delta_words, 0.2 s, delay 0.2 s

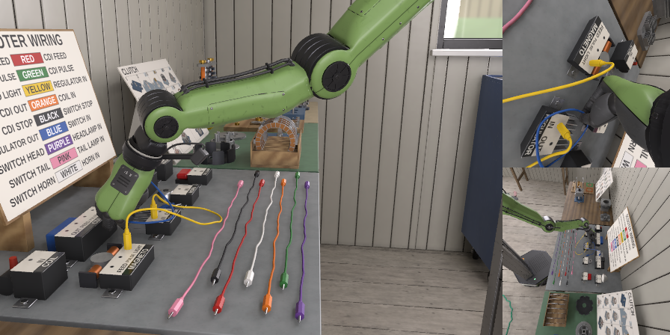R -224 326 781, -22 71 67, -49 51 -71, 0, tips 15 39 125, 16 52 126, 6 44 74, -10 40 66. Base. Camera 358, 0 28 96, 100 0 0

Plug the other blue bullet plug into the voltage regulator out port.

R right 1 up 31 away 2 tipaway 1t500507500i500497499m500500500r500500500 B500500500
